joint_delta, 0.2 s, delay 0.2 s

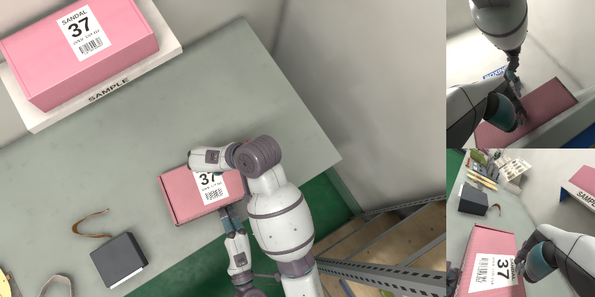R joints 18 33 12 97 62 -87 -54, 606 -442 136, 11 -1 -99, 62 78 6, 0, tips 21 49 152, 31 65 155, 6 63 154. L joints 28 -15 -89 64 -81 -76 103, 464 -437 46, 87 -15 -47, -46 9 -88, 0, tips 21 -50 153, 30 -65 155, 6 -63 154. Torso joints 569. Base. Camera 392 -375 1245, 21 -12 -97, -49 -87 0

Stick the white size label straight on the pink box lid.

R511490488470498507464500t501502500i500498499m500500500 L501500500502499500498500t501497499i500502499 T499 B500500500
